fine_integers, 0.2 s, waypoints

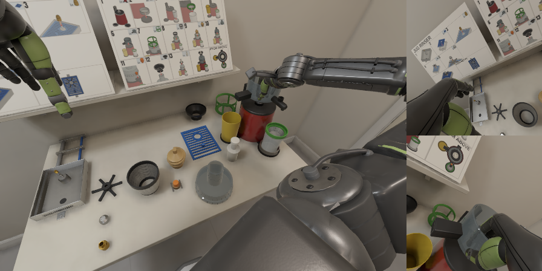R 372 -588 250, 19 -15 -97, 70 -67 24, 0, tips 16 37 124, 22 53 126, 4 48 124, -12 47 122, -28 51 109. L 426 -24 455, 0 0 -100, -100 0 0, 96, tips 15 12 123, 21 -106 124, 4 -106 125, -13 -107 122, -28 -104 102. Base. Head -40 46. Camera 83 -55 605, 53 -45 -72, -64 -77 0
37248,-58753,25034,26790,11584,1728,0,1613,3654,12422,2221,5317,12593,379,4809,12374,-1241,4656,12172,-2799,5119,10950,42646,-2430,45451,22220,-22188,-45,9600,1505,1198,12309,2109,-10566,12424,400,-10620,12530,-1253,-10688,12155,-2814,-10438,10222,0,0,0,-6979,7981

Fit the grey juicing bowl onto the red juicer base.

37196,-58739,23282,26756,11569,1726,2,1406,6093,11408,1981,3748,11898,439,4524,12191,-1215,4363,12025,-2830,4915,10875,42651,-2438,45446,22210,-22181,-26,9600,1505,1197,12309,2109,-10566,12424,400,-10620,12530,-1253,-10688,12155,-2814,-10438,10222,7,-12,0,-6975,7976
